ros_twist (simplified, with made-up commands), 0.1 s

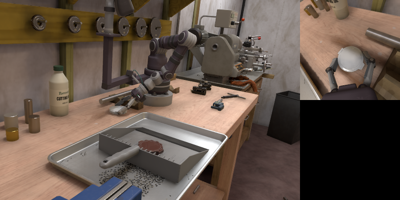R -21 -234 18, -51 -56 -65, -74 67 0, 67. Camera 554 -998 353, -48 83 -29, 85 52 8

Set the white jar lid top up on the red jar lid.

twist: {linear: {x: 0.061, y: 0.023, z: 0.080}, angular: {x: 0.00, y: 0.04, z: 0.09}}
gripper: {position: 0.057}
